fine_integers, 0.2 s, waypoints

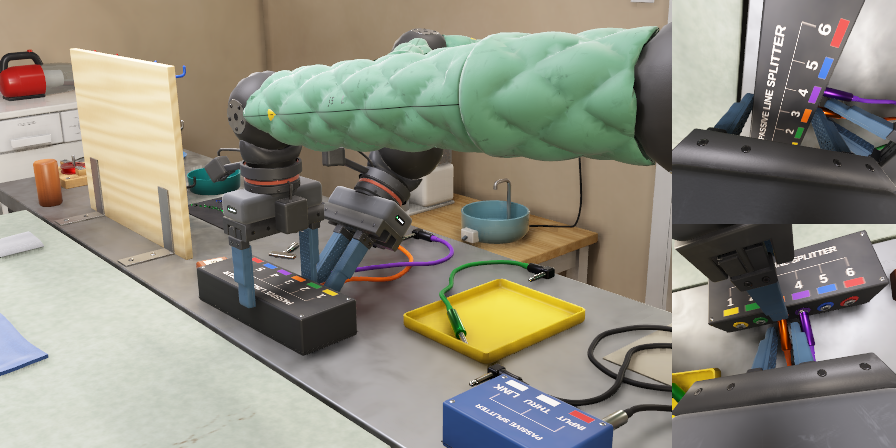R 706 294 891, 48 52 -71, 73 -68 0, 20. L 754 345 907, 0 0 -100, -68 -73 0, 80. Camera 547 1260 1286, 14 -94 -31, -99 -13 -4
70627,29369,89086,-24275,-10588,-10052,2024,75362,34544,90737,29247,-11438,-9,7991

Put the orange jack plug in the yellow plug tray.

70559,29388,89090,-24280,-10583,-10051,24,75363,34545,90777,29275,-11443,4,6971
